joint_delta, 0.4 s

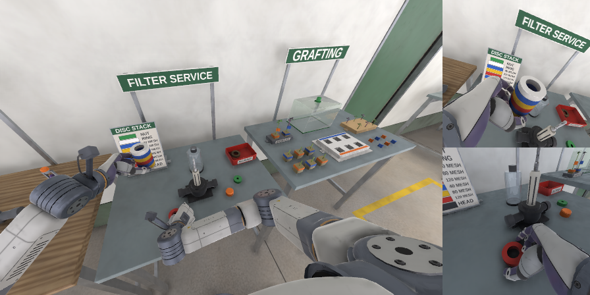R joints 44 10 -92 101 -6 -100 150, 470 57 15, 45 38 -81, 64 -77 0, 47, tips 15 4 125, 15 89 126, 6 43 74, -10 40 66, -21 39 60. L joints 34 45 -34 125 35 -59 95, 559 107 265, 27 -77 -57, -94 -33 0, 29, tips 14 -15 124, 16 -78 126, 5 -40 64, -10 -42 57, -22 -41 51. Torso joints 729. Base. Camera 130 -29 649, 71 -26 -65, -34 -94 0

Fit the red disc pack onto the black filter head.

R500500500500500500500479t500516500i500487500m500500500r500500500l500500500 L500500500501500500500485t502477495i502525495m500500500r500500500l500500500 B500500500
